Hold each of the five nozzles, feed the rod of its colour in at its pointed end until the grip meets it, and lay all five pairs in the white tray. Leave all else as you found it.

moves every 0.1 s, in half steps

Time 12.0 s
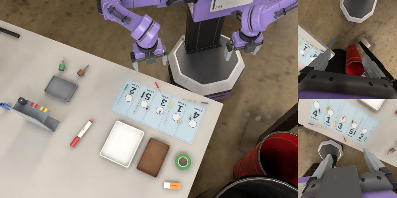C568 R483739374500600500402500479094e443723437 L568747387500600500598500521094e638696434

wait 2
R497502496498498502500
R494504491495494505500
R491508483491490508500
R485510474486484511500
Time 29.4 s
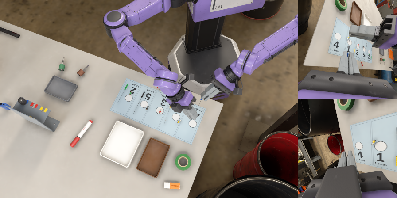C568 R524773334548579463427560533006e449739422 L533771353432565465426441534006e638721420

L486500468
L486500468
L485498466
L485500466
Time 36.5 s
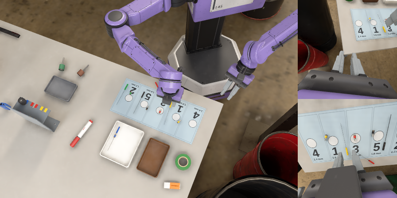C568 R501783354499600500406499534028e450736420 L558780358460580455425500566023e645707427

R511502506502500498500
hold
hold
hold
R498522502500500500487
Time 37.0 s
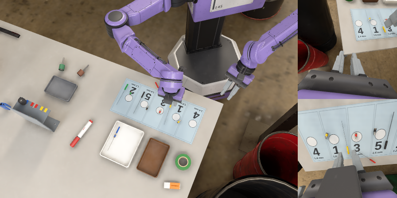C568 R502783354500600500406500534028e450736420 L557780358460580455425500566023e645707427

R499542504
R497552505
R498544502
R500530502
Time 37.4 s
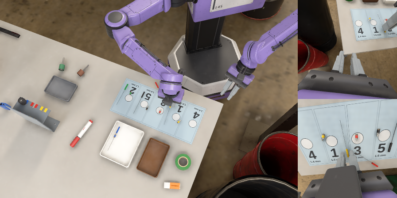C568 R502789355500600500406500534015e450737421 L557780358460580455425500566023e645707427

R500518502
R500510500
hold
hold
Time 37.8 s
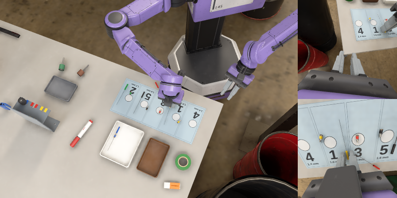C568 R501792355500600500406500534015e449738421 L558780358460580455425500566023e645707427

hold
R502500500500500500485
hold
hold
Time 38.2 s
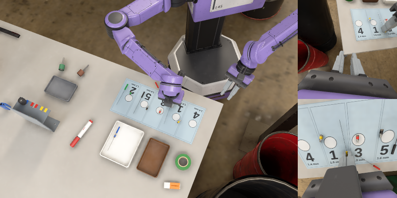C568 R502792355500600500406500534004e450738421 L557780358460580455425500566023e645707427

hold
R502496502500502500500
R514474497500508500500
R531454492500516500500
R564450482500526500500
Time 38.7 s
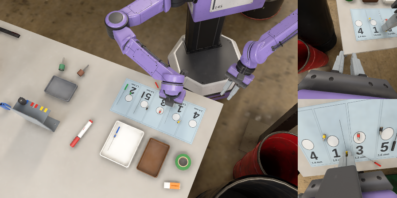C568 R504788354500600500408500538004e450737420 L557780358460580455425500566023e645707427

R593462474500536500500e554478441
R616478470500542500500
R626490468500544500500 L502500500
R616496470500540500500
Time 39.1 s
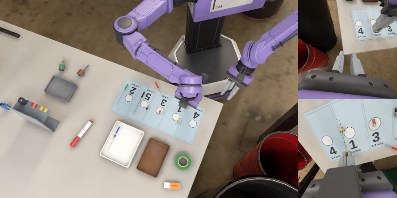C568 R520785350499600501417499557004e460733410 L558780358460580455425500566023e645707427

R601496475498534500500
R568498483498524498500
hold
hold
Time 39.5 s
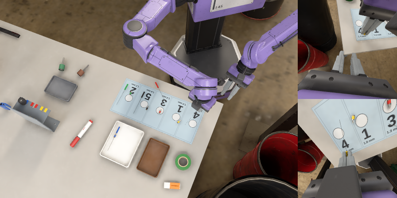C568 R531785347500600500425500567004e469730403 L558780358460580455425500566023e645707427

hold
R502500500
hold
R502502500
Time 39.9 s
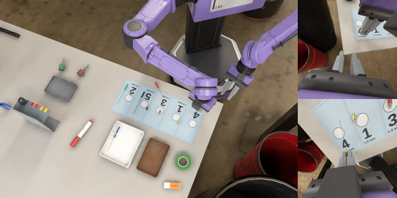C568 R531785347500600500426500567004e469730403 L558780358460580455425500566023e645707427

R500520500
R500538500e499522496
R500546500
R500540500
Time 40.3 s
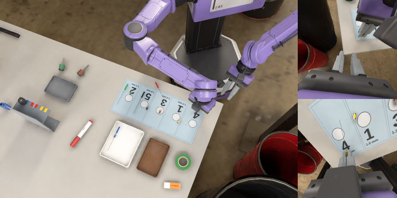C568 R531789347500600500426500567004e469732403 L558779358460580455425500566023e645707427

R500526500
R500514502500500500510
hold
R500502500
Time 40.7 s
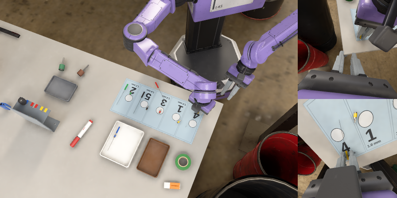C568 R531792347500600500426500567014e469734403 L558780358460580455425500566023e645707427

hold
R498496498
R491476494498502502500
R477454486497506505507
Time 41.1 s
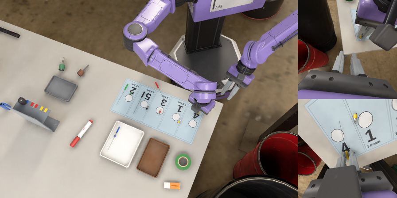C568 R531791346499600500426500567014e469733403 L558780358460580455425500566023e645707427

R450448471493510507500
R425456457491514508500e482492514
R404472445488518510500
R395482439488518512500
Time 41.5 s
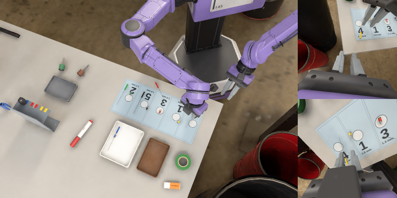C568 R520784340495600495431500572021e467731405 L558780358460580455425500566023e645707427

R402488443490518512500
R416490453492514510500
R443494468493510507500
hold
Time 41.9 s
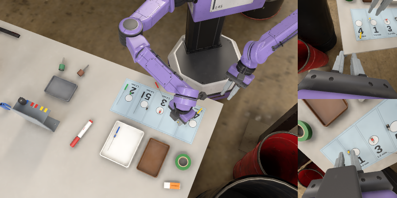C568 R508783333490599492436500577021e465731406 L558780358460580455425500566023e645707427

hold
hold
hold
hold
R498522502500504500493
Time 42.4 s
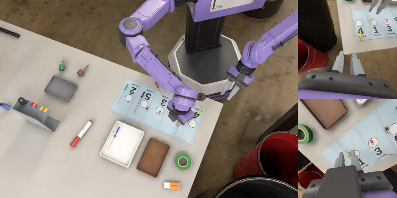C568 R507783333489599491437500577021e465731406 L558780358460580455425500566023e645707427

R497542505500508500500e496522499
R497552505e496524499
R498546502500506500500
R498530502
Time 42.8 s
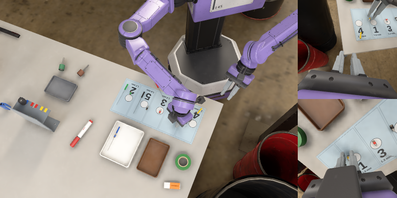C568 R506790333489599492440500580014e464733406 L558780358460580455425500566023e645707428

R500518502
R500510502
hold
hold
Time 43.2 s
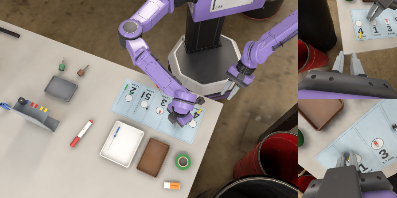C568 R506792333489599492440500580014e464734406 L558780358460580455425500566023e645707428

hold
R502500500500500500485
hold
R500500500
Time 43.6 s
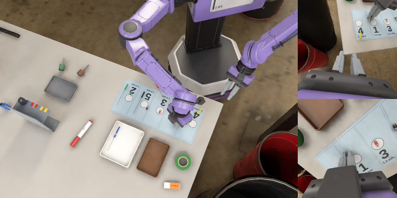C568 R506792333489599492440500580006e464734406 L558780358460580455425500566023e645707428

hold
R500496500
R502482500495496495500
R504464497490490490500
R509456496483482483500
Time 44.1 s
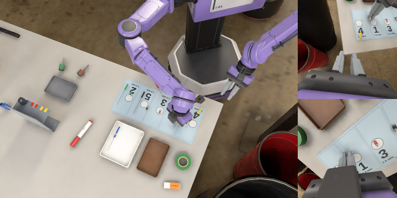C568 R507789333492599489438504578006e463734407 L558780358460580455425500566023e645707428

R513454495477476478500 L494498499500500500506
R520460496473472475500 L464502484
R524462496472470473500 L429504469
R528466497472470471500 L393508453
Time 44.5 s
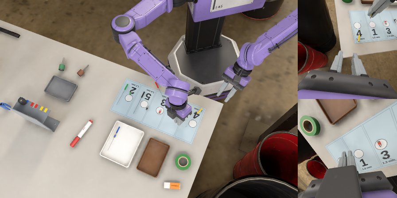C568 R510783332506597476429522567006e457734412 L552780355460580455425500566029e641709426

R528466499474470470500 L373508445
R531468500476470468500 L371508445
R533466502478470468500 L385506453
R535466502477468466500 L421504468
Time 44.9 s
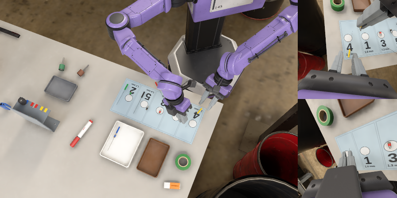C568 R514778332526590466425541552006e452736418 L534781347460580456425500567029e623717421

R535466503479470465500
R531468502480472469500
R525472503485478474500
R516480501488484482500 L498498498
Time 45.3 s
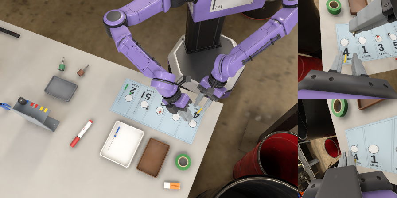C568 R519773333545581463426557536006e448738422 L530781346460580455425500566029e618721421

hold
hold
hold
hold
hold
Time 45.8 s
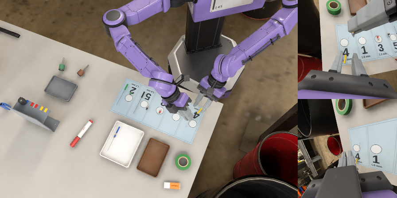C568 R519772333549579463427560533006e448739423 L530781346460580455425500566029e617721421

L504522499500500500486
L504542497500502500500
L506552497
L504546497
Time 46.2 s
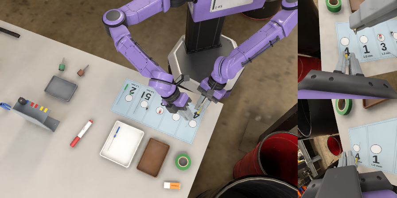C568 R519773333548579463427560533006e448739423 L530786346460580455426500567015e617723420

L502532500
L500520502
hold
hold
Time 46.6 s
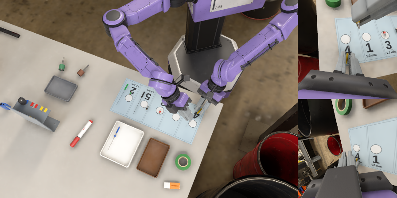C568 R519773333548579463427560533006e448739423 L531790346460580456426500567015e617725419

hold
L500500500
L500500500500500500486
hold
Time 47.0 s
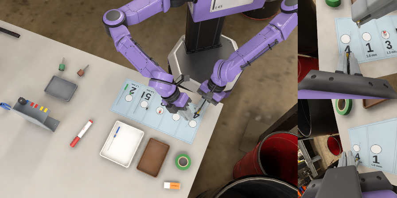C568 R519773333548579463427560533006e448739423 L531790346460580456426500567005e617725419

hold
hold
R509500502 L500488502503498504500
R525500505 L501466506509494506500
R532500508 L507450515517488515500e523474504
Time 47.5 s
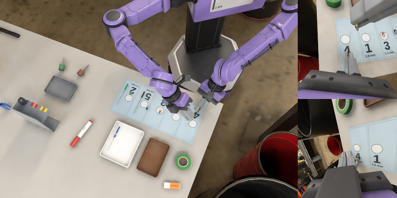C568 R521773333548579463427560533006e448739423 L530788346459580457425497566005e618725419

R528500507 L512444528525484522500
L518448541528480529500
L520454549529478533500
L520460553529478535500
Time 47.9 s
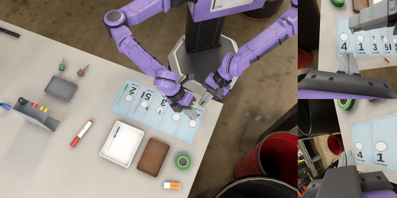C568 R524773334548579463427560533006e448738422 L533780351451579463420478556005e625720420

L523462555528478538500
L523462555524478540500
L523462555522478541500
L518464541518478539500
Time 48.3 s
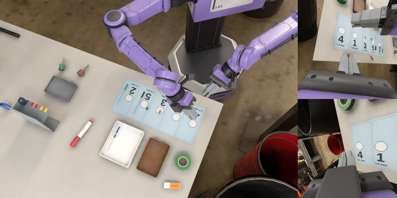C568 R524773334549579463427560533006e448738422 L536774359440572466421455543005e637717421

L508470523515482536500
L501478506512486528500
hold
L497496496504496509500
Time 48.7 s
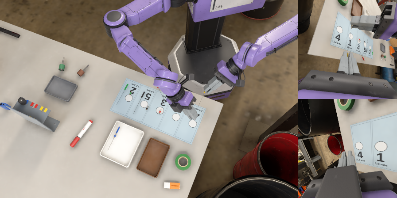C568 R524773334548579463427560533006e448738422 L537771361433565465426442534005e644718422

hold
hold
hold
L499500496
L499498494
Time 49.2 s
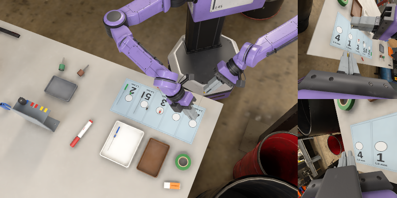C568 R524773334548579463427560533006e448738422 L537771361432565465426441533005e644718422

L497498493
L497498493
L497498493
L497500493
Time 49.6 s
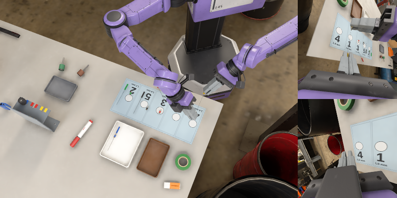C568 R524773334548579463427560533006e448738422 L536771359432565465426441533005e644719422

hold
hold
hold
hold
L503498504
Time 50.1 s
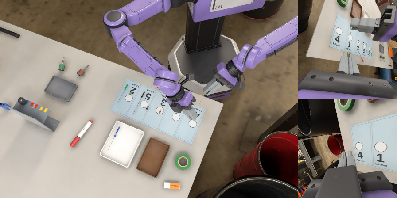C568 R523773333548579462427560533006e448738422 L536771359432565465426441533005e643719422

L503498507
L504500509
L504500511
hold
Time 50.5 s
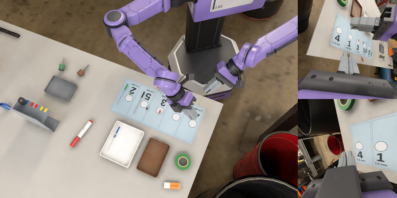C568 R524773334548579463427560533006e448738422 L536771360432565465426441534005e644719422

hold
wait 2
L500500498
L497500496
L497500494
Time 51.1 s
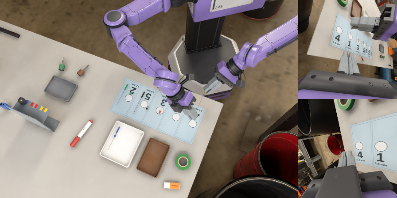C568 R524773334548579463427560533006e448738422 L537771360432565465426441534005e644718422

L497500493
L497500493
L497500493
hold
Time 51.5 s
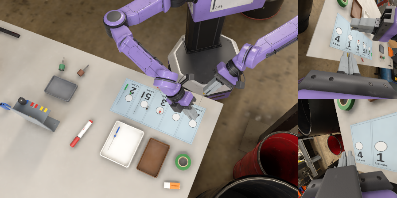C568 R524773334548579463427560533006e448738422 L536771359432565465426441533005e643719422

hold
hold
hold
R500500500500500500509 L500500498500500500509
L497500494
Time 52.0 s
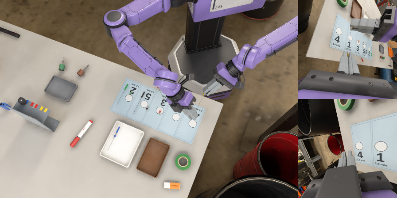C568 R524773334548579463427560533006e448738422 L536771359432565465426441533005e643719422

L497500493
L496498489
L496498489
R502498502 L495498487
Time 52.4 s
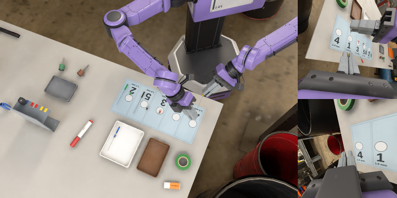C568 R524773333548579463427560533006e448738422 L535771358432565465426441533006e642720421

L493500485
L493500485
R500500500 L493500485
L493500485
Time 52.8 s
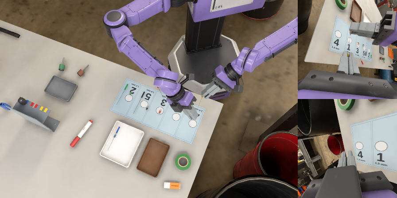C568 R524773334548579463427560533006e448738422 L534771355432565465426441534006e640722420

L493500485
L493500485
L493500485
L493500485
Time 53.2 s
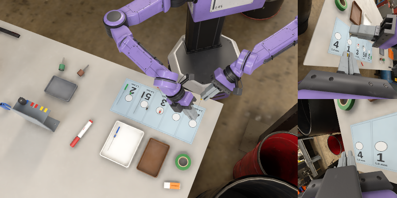C568 R524773334548579463427560533006e448738422 L533771353432565465426441533006e639723420

L493500485
L495500485
L495500485
L493498485
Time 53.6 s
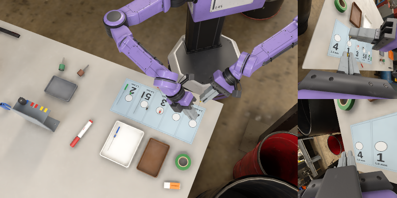C568 R524773334548579463427560533006e448738422 L532771351432565465426441533006e637725419

L493498485
L493498485
L493500485
L493500487
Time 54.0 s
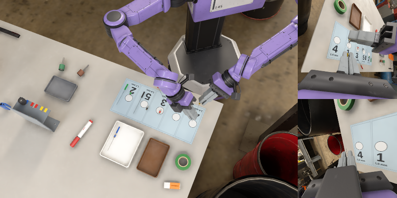C568 R524773334548579463427560533006e448738422 L531771348432565465426441533006e635726418

L493500485
L493500485
L493498485
L493500485
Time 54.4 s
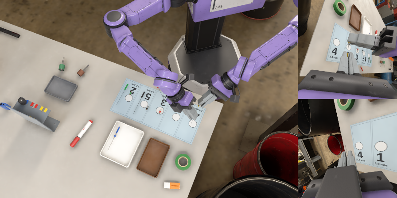C568 R524773334548579463427560533006e448738422 L530771346432565465426441533006e632727418

L493500485
L493500485
L495500485
L495500485
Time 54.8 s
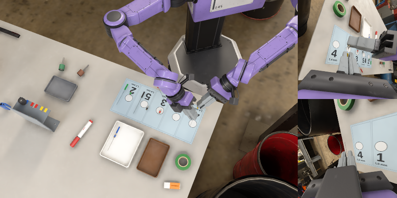C568 R524773334548579463427560533006e448738422 L529771344432565465426441533006e630729418

L493500485
L493498483
L493500487
hold
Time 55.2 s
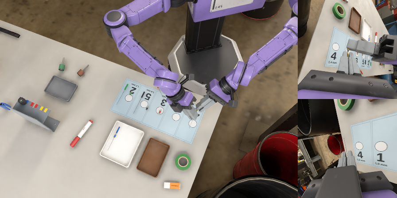C568 R524773334548579463427560533006e448738422 L528771342432565465426441533006e627730417

L499500496
hold
hold
hold
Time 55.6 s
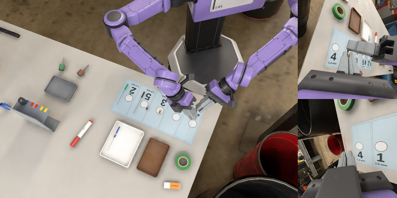C568 R524773333548579462427560533006e448738422 L528771341432565465426441533006e626731417

R500500502500500500490 L500500500498500500517
hold
L500500500
R500498500
L509494504499502496500
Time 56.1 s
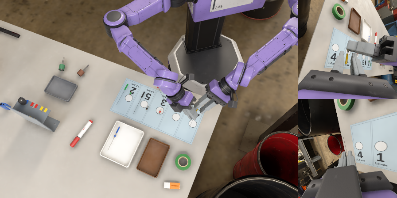C568 R524773334548579462427560533006e448738422 L528771341432565465426441534023e627731417

L527484513498506490500
R481502496503500506500e500508498 L547480524495512483500
R442508487507500513500 L561490531491520475500
R400516478512500522500 L567502532488524470500
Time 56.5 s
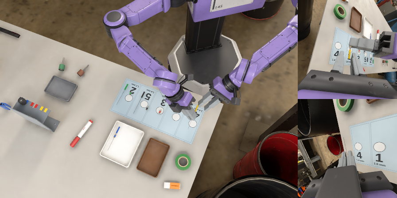C568 R522773333547580463426559534006e448739422 L533769344435568466424447539023e631727418

R368522470513500528500 L567518532485528466500
R353524467516500532500 L567524530483528465500
R345524464517500533500 L569528530481530465500
R343522465517500535500 L569528530478530468500
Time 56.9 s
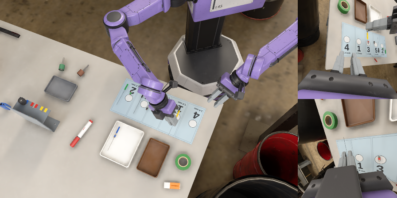C568 R501776328535589470419545537006e449738421 L543772348443576469423465553023e638722420

R341524465517500535500e521496472 L569530530476530470500
R340522463515500536500e525498469 L566530528474528470500e547470522
R341524465515500538500e532498463 L566530526472528473500e547470524
R340522463515500538500e540494456 L562526525473526477500
